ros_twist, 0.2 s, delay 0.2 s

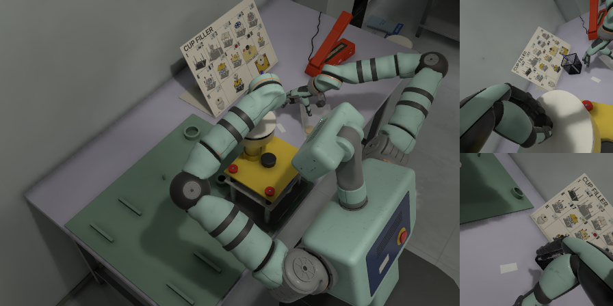R 487 -369 861, -1 0 -100, 98 17 -1, 81, tips 13 -10 103, 18 89 104, 3 90 105. L 460 -69 1095, -1 -2 -100, -87 50 0, 17, tips 13 -24 104, 20 -54 105, 5 -54 105. Base. Camera -29 643 1993, 40 -49 -78, -78 -62 -1

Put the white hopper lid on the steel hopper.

right_twist: {linear: {x: 0.000, y: 0.000, z: 0.000}, angular: {x: 0.00, y: 0.00, z: 0.00}}
right_gripper: {position: 0.081}
right_thumb: {thumb_x: 0.000, thumb_y: 0.000, thumb_z: 0.000}
right_index: {index_x: 0.000, index_y: 0.000, index_z: 0.000}
right_middle: {middle_x: 0.000, middle_y: 0.000, middle_z: 0.000}
left_twist: {linear: {x: 0.000, y: 0.002, z: -0.021}, angular: {x: 0.00, y: 0.00, z: 0.00}}
left_gripper: {position: 0.003}
left_thumb: {thumb_x: 0.000, thumb_y: 0.000, thumb_z: 0.000}
left_index: {index_x: 0.000, index_y: 0.000, index_z: 0.000}
left_middle: {middle_x: 0.000, middle_y: 0.000, middle_z: 0.000}
cmd_vel: {linear: {x: 0.000, y: 0.000}, angular: {z: 0.00}}
